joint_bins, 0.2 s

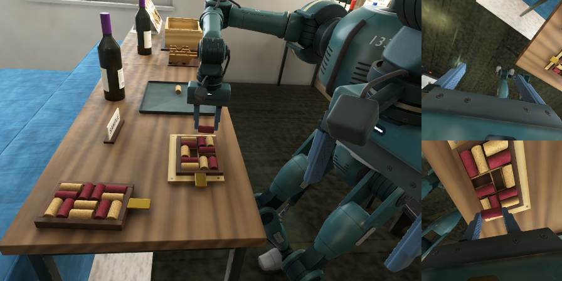R joints 94 38 -99 108 -88 83 2, 429 -135 897, 0 0 -100, 92 -39 0, 44. L joints -32 133 34 87 126 -86 20, 467 361 1087, 0 0 -100, 0 -100 0, 110. Torso joints 350. Base. Camera 698 490 1302, -35 -75 -56, -93 37 8

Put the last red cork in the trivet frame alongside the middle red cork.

123 103 129 109 128 128 125 93 128 128 128 128 128 128 128 255 128 128 128 128
